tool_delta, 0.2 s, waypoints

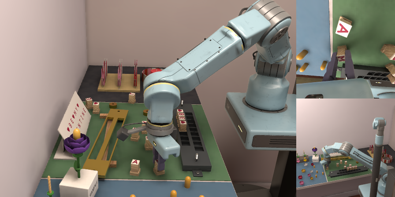R 44 507 734, 0 100 -1, -39 1 92, 18. Camera 540, 2 41 91, 100 -4 0

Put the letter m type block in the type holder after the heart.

R500500482500500499490
